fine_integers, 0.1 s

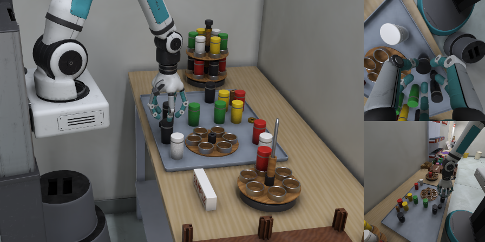R 409 102 113, 0 0 -100, 11 99 0, 51, tips 0 -34 147, 32 -11 146, 20 27 146, -20 28 146, -32 -11 146. Base. Camera -131 -1327 873, 34 82 -46, 93 -37 3
40863,10179,11290,-1756,-31331,-26,5144,0,-3368,14676,3208,-1075,14623,1950,2750,14641,-1956,2753,14625,-3209,-1073,14630,0,0,0

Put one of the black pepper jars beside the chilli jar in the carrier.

40904,10063,9715,-1753,-31331,-19,5012,0,-3168,14676,3108,-975,14623,1950,2650,14641,-1956,2653,14625,-3109,-973,14630,-9,6,-4
